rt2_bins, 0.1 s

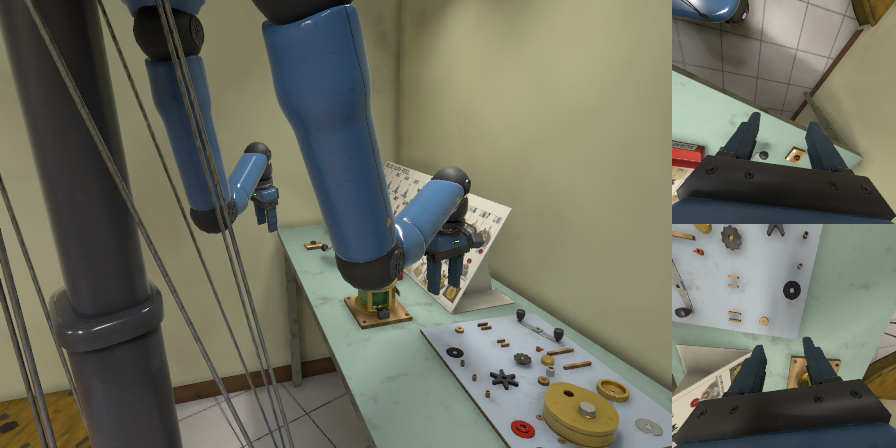R 502 -90 135, 0 1 -100, -99 11 0, 52. L 390 504 163, 11 10 -99, 2 99 10, 64. Base. Camera -166 -581 527, 58 76 -30, 79 -61 -3

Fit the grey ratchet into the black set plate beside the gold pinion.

0 132 111 123 127 129 135 115 128 128 128 128 128 128 81 128 128 128
